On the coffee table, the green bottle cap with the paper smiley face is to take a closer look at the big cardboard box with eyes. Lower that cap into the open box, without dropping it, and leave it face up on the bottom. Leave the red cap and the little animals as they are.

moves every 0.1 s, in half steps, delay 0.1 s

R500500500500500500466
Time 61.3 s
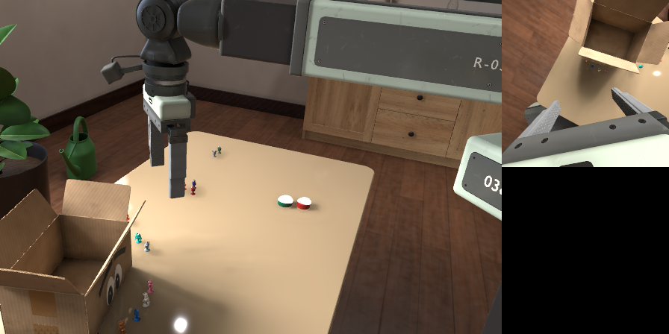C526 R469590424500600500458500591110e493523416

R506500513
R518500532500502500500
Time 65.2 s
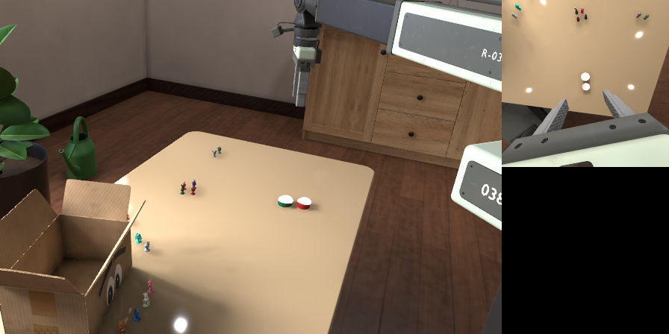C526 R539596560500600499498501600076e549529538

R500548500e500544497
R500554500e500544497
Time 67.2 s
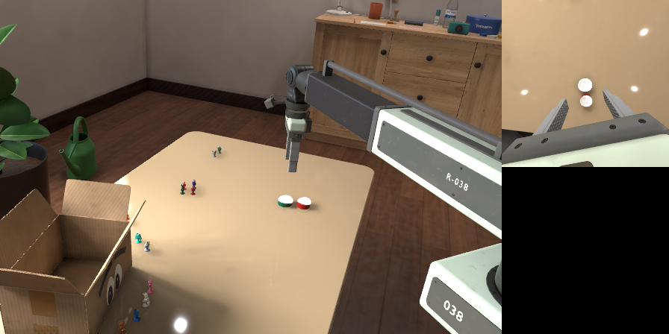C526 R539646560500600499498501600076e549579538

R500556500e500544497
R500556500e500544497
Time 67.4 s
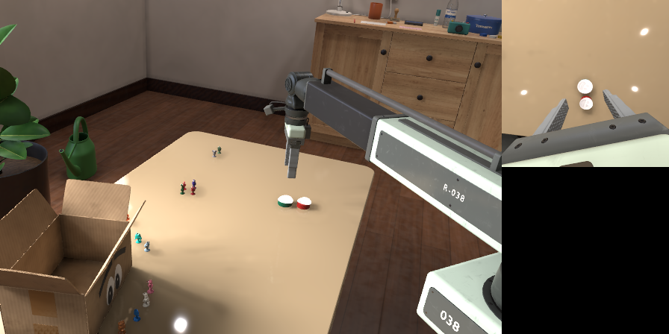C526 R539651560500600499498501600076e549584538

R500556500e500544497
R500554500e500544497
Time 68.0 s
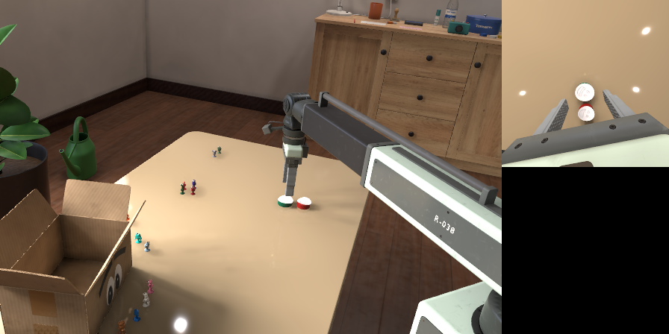C526 R539664560500600499498501600076e549596538

R500506500e500508497
R500502500
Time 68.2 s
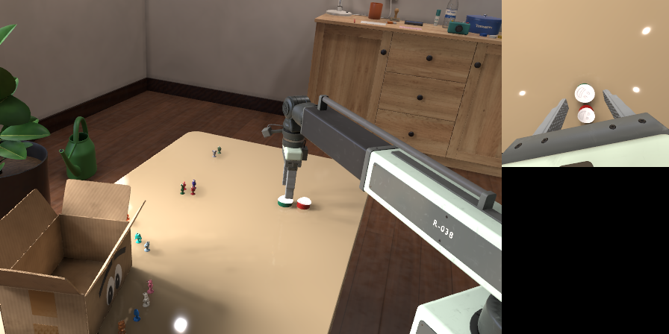C526 R539666560500600499498501600076e549598538

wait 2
R500500500
R500512500e500512497
R500528500e500528497
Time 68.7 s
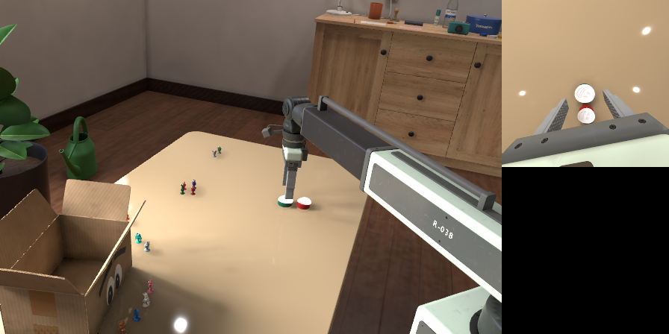C526 R539666560500600499498501600076e549599538

R500542500e500540497
R500544500e500544497
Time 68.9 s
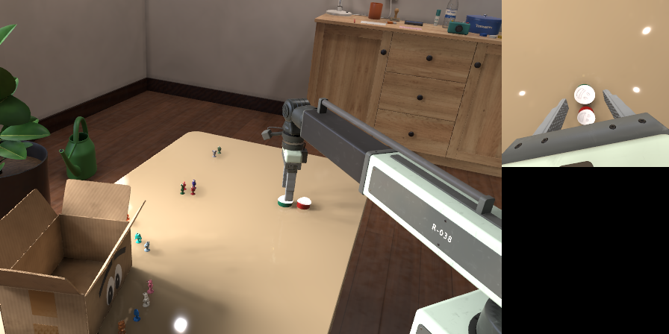C526 R539668560500600499498501600076e549601538

R500534500e500534497
R500518500e500518497
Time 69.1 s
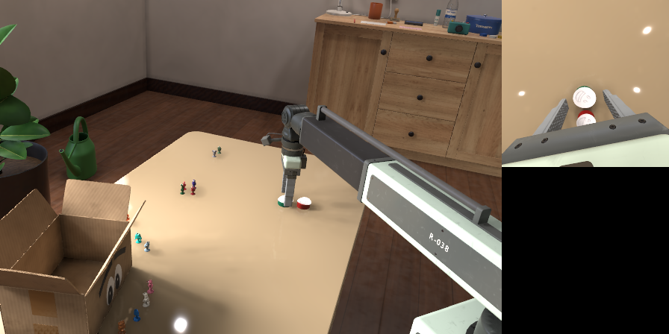C526 R539674560500600499498501600076e549608538

hold
hold
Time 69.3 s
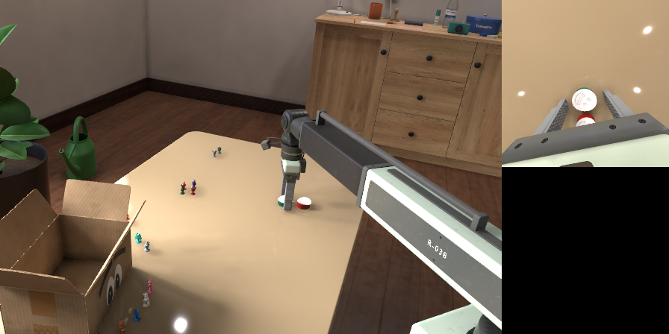C526 R539676560500600499498501600076e549609538

R497498500
R496498498501502502469
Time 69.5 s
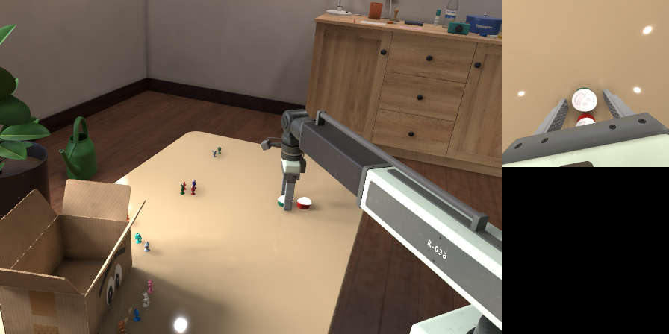C526 R539676560500600499498501600076e549608538

hold
R499500498500500500500
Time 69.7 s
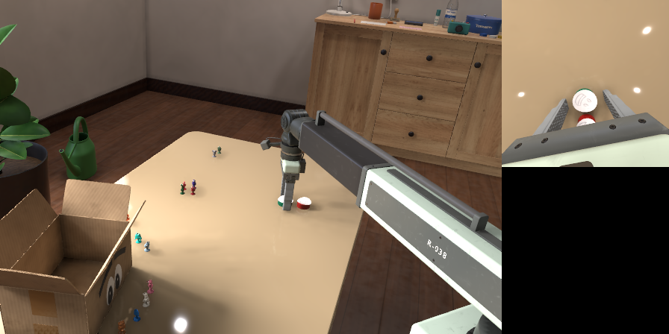C526 R539675560500600500499500600076e549608537

hold
hold
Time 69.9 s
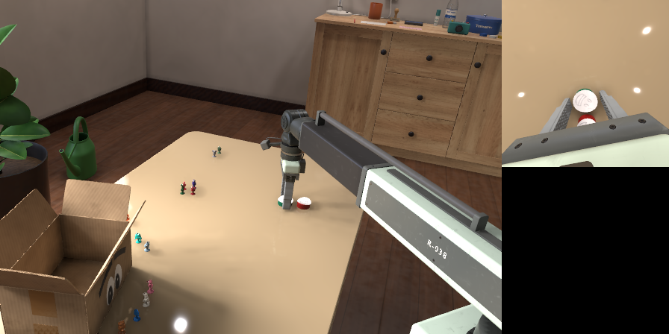C526 R539675560500600500499500600047e548608537

R500500500500500500496
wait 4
R500498500
R500490500e499490498
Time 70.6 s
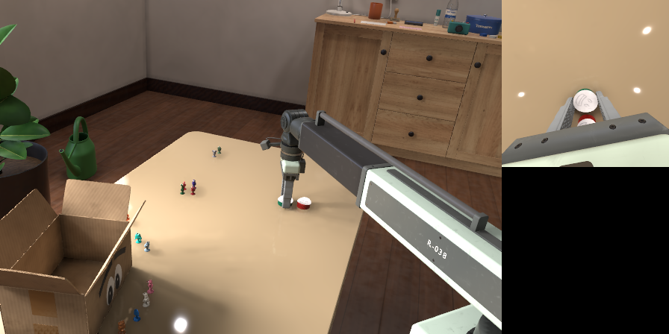C526 R539675560500600500499500600047e548608537

R500480500e499480498
R500468500e499468498
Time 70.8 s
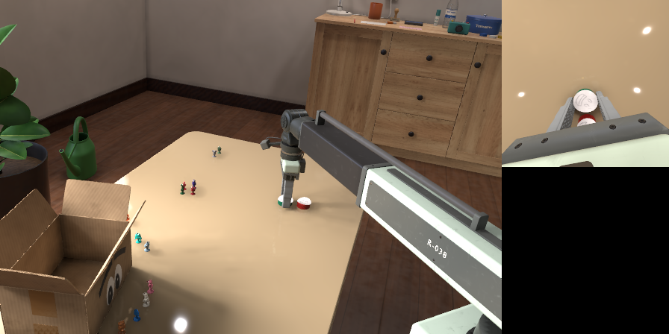C526 R539675560500600500499500600047e548608537

R500460500e499460498
R500450500e499458498
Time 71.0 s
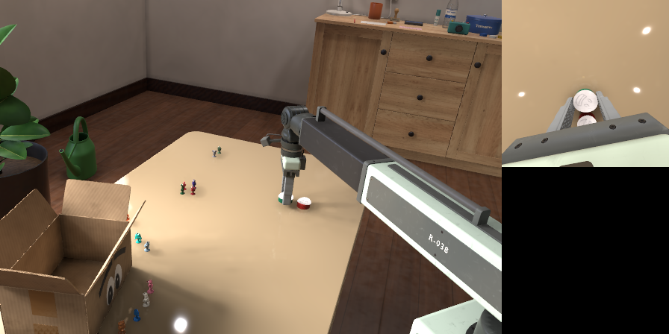C526 R539672560500600500499500600047e548605537

R500444500e499456498
R500442500e499456498
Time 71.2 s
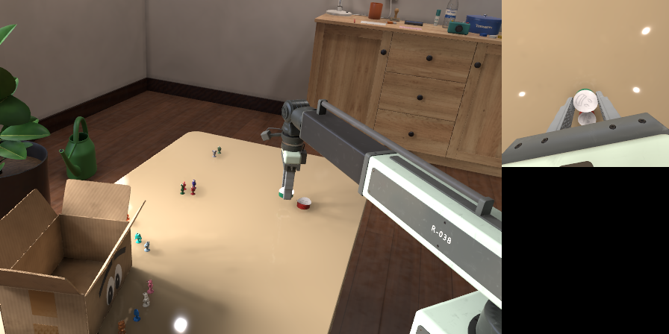C526 R539667560500600500499500600047e548600537

R500442500e499456498
R500444500e499456498
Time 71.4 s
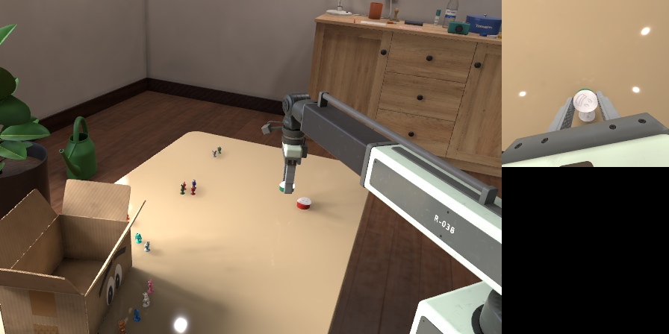C526 R538660560500600500499500600047e548592537

R500442500e499456498
R500442500e499456498
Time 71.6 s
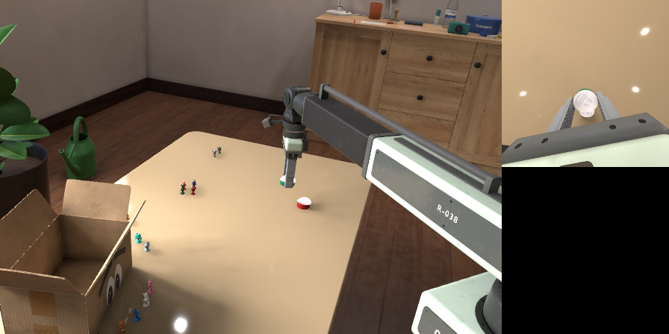C526 R538657560500600500499500600047e548590537

R500442500e499456498
R500444500e499456498
